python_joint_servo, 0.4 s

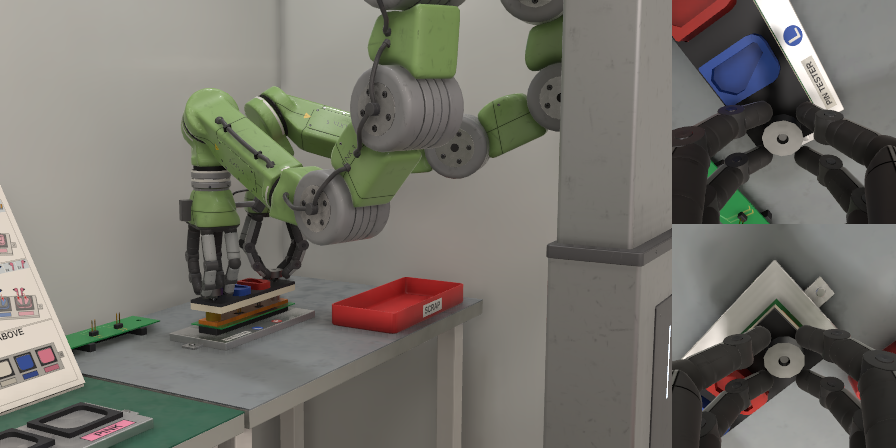R joints -16 -14 66 53 132 132 -80, 485 -79 85, 0 0 -100, -68 -74 0, 17, tips 18 -16 147, 18 16 147, -18 17 147, -18 -16 146. L joints -16 4 26 86 113 155 97, 484 80 84, 0 0 -100, -85 53 0, 16, tips 19 16 147, 18 -16 147, -18 -16 147, -18 16 147. Torso joints 746. Base. Camera -468 1256 407, 52 -84 -15, -85 -53 0
right.servo_j([-0.286, -0.239, 1.147, 0.923, 2.298, 2.306, -1.388])
right.gripper.move(0.017)
right.move_thumb(0.018, -0.016, 0.147)
right.move_index(0.018, 0.016, 0.147)
right.move_middle(-0.018, 0.017, 0.147)
right.move_ring(-0.018, -0.016, 0.146)
left.servo_j([-0.284, 0.073, 0.454, 1.493, 1.981, 2.713, 1.701])
left.gripper.move(0.016)
left.move_thumb(0.019, 0.016, 0.147)
left.move_index(0.018, -0.016, 0.147)
left.move_middle(-0.018, -0.016, 0.147)
left.move_ring(-0.018, 0.016, 0.147)
torso.move(0.746)
base.move(0.000, 0.000, 0.000)

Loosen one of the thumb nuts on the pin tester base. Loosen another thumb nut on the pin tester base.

right.servo_j([-0.286, -0.185, 1.009, 1.054, 2.237, 2.392, -0.597])
right.gripper.move(0.010)
right.move_thumb(0.018, -0.012, 0.147)
right.move_index(0.018, 0.012, 0.147)
right.move_middle(-0.018, 0.013, 0.147)
right.move_ring(-0.018, -0.013, 0.146)
left.servo_j([-0.284, 0.003, 0.605, 1.378, 2.054, 2.627, 0.921])
left.gripper.move(0.009)
left.move_thumb(0.019, 0.011, 0.147)
left.move_index(0.018, -0.012, 0.147)
left.move_middle(-0.018, -0.012, 0.147)
left.move_ring(-0.018, 0.012, 0.147)
